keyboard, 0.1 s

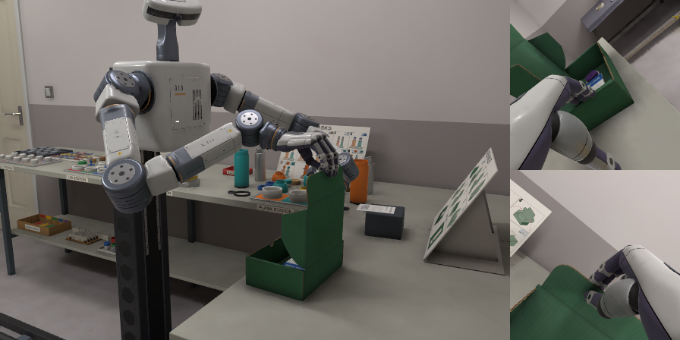R 178 214 1028, 54 81 -21, 76 -59 -29, 0, tips 17 43 123, 21 55 126, 7 53 125, -12 50 122, -28 52 110. L 178 415 1190, -15 95 -27, 52 31 80, 96, tips 15 12 123, 21 -103 125, 4 -106 125, -13 -107 121, -28 -104 102. Base. Camera 1280, 0 20 98, 100 0 0

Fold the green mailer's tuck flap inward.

R> a1 f1 k2 l4 L> x10
